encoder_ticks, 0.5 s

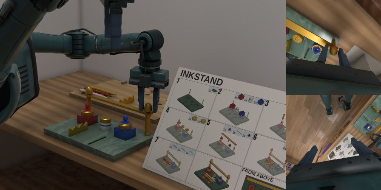R joints 147 33 -105 102 -40 98 -114, 332 -117 401, 0 0 -100, 0 100 0, 110. L joints 73 43 -67 97 -101 102 110, 484 214 114, 0 0 -100, 86 -50 0, 33. Torso joints 370. Base. Camera 213 -1132 613, 17 93 -32, 98 -17 3
3723,2423,851,3207,1587,3169,752,110,2877,2538,1284,3153,895,3213,3300,33,370,0,0,2048

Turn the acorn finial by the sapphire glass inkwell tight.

3723,2422,851,3206,1588,3169,752,110,2869,2534,1298,3151,889,3222,3828,23,370,0,0,2048
